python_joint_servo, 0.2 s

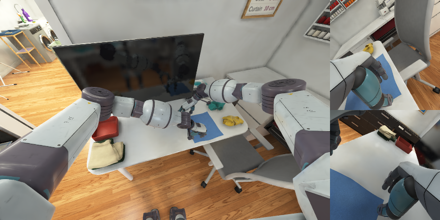R joints 82 38 -112 62 140 -56 -101, 697 -242 337, 0 1 -100, -17 98 1, 44, tips 21 26 154, 30 90 155, 6 90 155. L joints 79 8 -114 91 53 -27 23, 485 -279 334, 2 -5 -100, -17 98 -5, 43, tips 22 -26 153, 30 -90 154, 6 -90 154. Torso joints 569. Base. Head -5 48. Camera 104 -7 1073, 67 -6 -74, -9 -100 0
right.servo_j([1.434, 0.660, -1.958, 1.079, 2.435, -0.976, -1.759])
right.gripper.move(0.044)
right.move_thumb(0.021, 0.026, 0.154)
right.move_index(0.030, 0.090, 0.155)
right.move_middle(0.006, 0.090, 0.155)
left.servo_j([1.379, 0.138, -1.991, 1.584, 0.934, -0.468, 0.408])
left.gripper.move(0.043)
left.move_thumb(0.022, -0.026, 0.153)
left.move_index(0.030, -0.090, 0.154)
left.move_middle(0.006, -0.090, 0.154)
torso.move(0.569)
base.move(0.000, 0.000, 0.000)
head.move(-0.086, 0.836)

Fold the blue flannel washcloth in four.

right.servo_j([1.432, 0.662, -1.957, 1.082, 2.434, -0.975, -1.759])
right.move_middle(0.006, 0.090, 0.154)
left.servo_j([1.376, 0.138, -1.989, 1.584, 0.928, -0.469, 0.410])
left.move_index(0.030, -0.089, 0.154)
